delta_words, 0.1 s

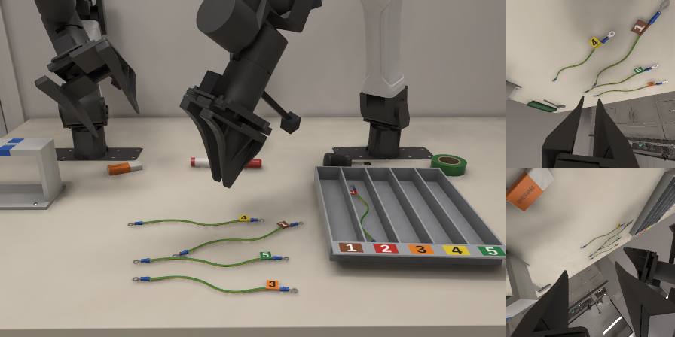R -226 221 708, 46 67 -59, 88 -45 19, 75. L -38 257 561, -45 83 -34, 61 1 -79, 22. Camera 344, 0 40 92, 100 0 0

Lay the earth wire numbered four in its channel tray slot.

L left 54 down 2 away 7 tipnear 1 cw 12 tipleft 1
